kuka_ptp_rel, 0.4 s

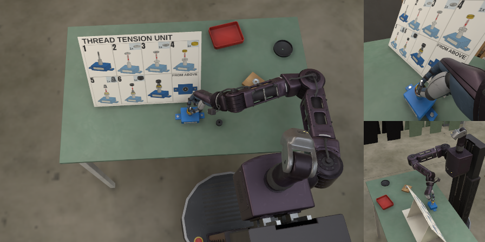R joints 78 18 -89 120 41 -59 101, 391 169 79, -21 52 -83, 93 37 0, 3, tips 13 28 104, 13 50 105, 5 36 60, -9 34 53, -18 33 48. Torso joints 614. Base. Camera -66 281 1278, 33 -6 -94, -15 -99 0

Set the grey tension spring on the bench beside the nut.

PTP_REL {A1 2.99, A2 -0.21, A3 2.39, A4 0.85, A5 4.24, A6 -1.82, A7 -0.26}
GRIP(0.0)
SET_middle({middle_x 0.0, middle_y 0.1, middle_z -1.0})
SET_ring({ring_x 0.0, ring_y 1.0, ring_z -0.7})
SET_little({little_x -0.2, little_y 0.5, little_z -1.0})
